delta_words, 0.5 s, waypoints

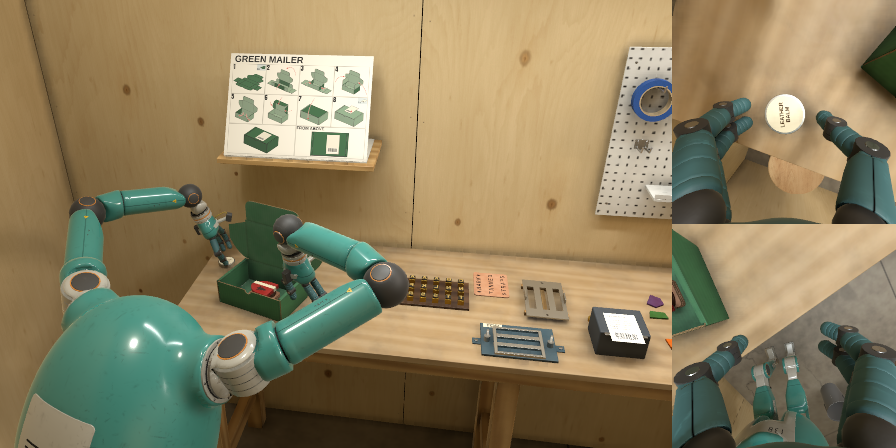R -92 908 1270, 13 98 14, 73 0 -68, 80, tips 0 -50 146, 12 48 147, -12 47 147. L -374 1003 1676, 34 93 10, 13 6 -99, 72, tips 0 45 146, 12 -44 147, -12 -44 147. Base. Camera 1863, -1 47 88, 100 2 0

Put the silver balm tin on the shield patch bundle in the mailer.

R right 0 open 1t500499500i500500500m500500500 L left 1 down 23 near 3 close 2t500499500i500501500m500501500 B500500500
